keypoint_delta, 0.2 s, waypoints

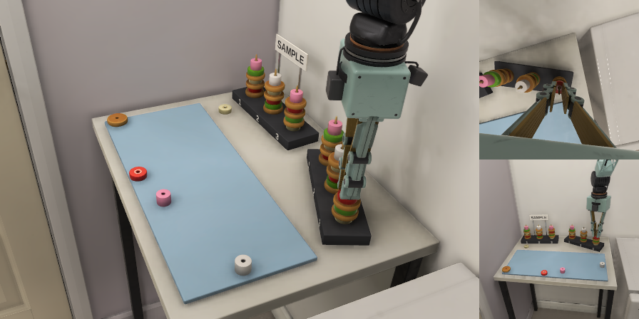R 203 552 704, 0 100 0, 0 0 -100, 16. Camera 659, 1 58 81, 100 -2 0

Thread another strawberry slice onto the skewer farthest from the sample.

R480491501500500498500500498
